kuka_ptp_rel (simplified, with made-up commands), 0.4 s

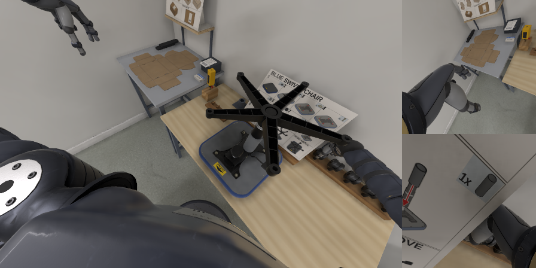R joints 47 47 -63 59 35 -46 59, 637 -470 69, 0 0 -100, 85 -53 0, 46, tips 15 15 124, 24 75 125, 7 76 125, -10 40 61, -21 39 55. L joints 88 90 -50 104 77 -96 34, 429 528 532, 0 0 -100, -91 -42 0, 78, tips 15 0 124, 24 -93 126, 6 -93 125, -10 -40 66, -21 -39 59. Torso joints 730. Base. Head 21 57. Camera 116 25 728, 51 20 -84, 36 -93 0

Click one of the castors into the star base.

R: PTP_REL {A1 0.07, A2 0.32, A3 0.08, A4 0.62, A5 0.04, A6 -0.40, A7 0.06}
R: GRIP(31.7)
R: SET_thumb({thumb_x 0.2, thumb_y 1.2, thumb_z -0.4})
R: SET_ring({ring_x 0.2, ring_y 0.3, ring_z -3.1})
R: SET_little({little_x -0.6, little_y 1.1, little_z -2.4})
L: PTP_REL {A1 0.00, A2 0.06, A3 0.00, A4 0.01, A5 0.04, A6 0.03, A7 -0.02}
L: GRIP(78.0)
